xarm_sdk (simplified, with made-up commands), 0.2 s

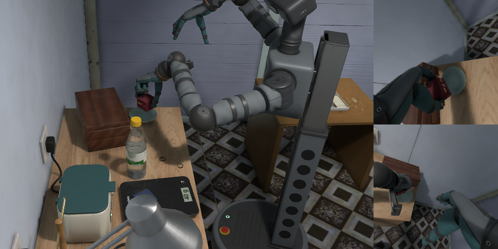R 406 -32 1105, 0 0 -100, 100 0 0, 96, tips 15 -12 123, 21 106 124, 4 106 125, -13 107 122, -28 104 102. L 521 129 903, 12 23 -96, -87 49 1, 47, tips 15 -16 124, 24 -78 125, 7 -78 125, -10 -43 56, -22 -41 51. Camera 122 1377 1712, 16 -81 -57, -97 -23 6
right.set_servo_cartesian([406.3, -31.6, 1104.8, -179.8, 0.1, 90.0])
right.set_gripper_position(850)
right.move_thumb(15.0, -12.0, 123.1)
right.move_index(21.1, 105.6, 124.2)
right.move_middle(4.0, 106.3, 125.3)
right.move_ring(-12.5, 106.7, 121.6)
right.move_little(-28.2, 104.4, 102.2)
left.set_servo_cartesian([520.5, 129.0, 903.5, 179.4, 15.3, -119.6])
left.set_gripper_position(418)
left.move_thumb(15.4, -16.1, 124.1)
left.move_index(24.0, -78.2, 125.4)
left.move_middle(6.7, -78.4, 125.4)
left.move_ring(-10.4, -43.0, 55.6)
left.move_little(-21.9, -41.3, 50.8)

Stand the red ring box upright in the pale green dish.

right.set_servo_cartesian([406.3, -32.3, 1104.8, -179.9, 0.1, 90.0])
left.set_servo_cartesian([542.3, 99.0, 882.4, 179.8, 15.3, -119.6])
left.set_gripper_position(289)
left.move_thumb(16.6, -31.0, 121.5)
left.move_index(23.4, -70.2, 124.5)
left.move_middle(6.4, -71.3, 124.1)
left.move_ring(-10.6, -43.3, 55.4)
left.move_little(-21.3, -40.8, 51.6)
